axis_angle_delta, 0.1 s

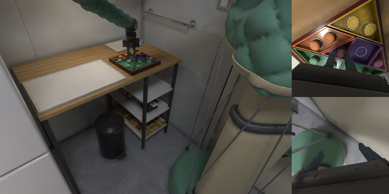R 23 -272 448, 40 -1 -92, -4 -100 -1, 110. L 530 559 889, 0 0 -100, 1 -100 0, 27. Base. Camera -589 511 1405, 79 -5 -62, -3 -100 4

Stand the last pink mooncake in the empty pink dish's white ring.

right position: 0.0 0.0 0.0
left position: 0.0 0.0 0.0; rotation: 0.73 -0.68 -0.03 0.1; gripper: 4.4
base: 0.0 0.0 0.0
